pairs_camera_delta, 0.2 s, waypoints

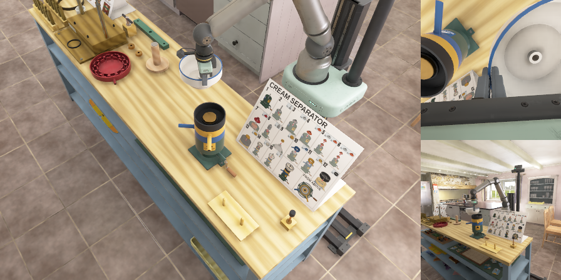R -23 -234 1384, 0 61 80, -14 -79 60, 2. Base. Camera 2049, 0 -60 -80

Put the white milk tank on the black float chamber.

position x=+6 y=+17 z=-47 rotation rx=+0.2 ry=+0.0 rz=+0.0 grip=-2 | base forward=+0 left=+0 turn_left=+0.0
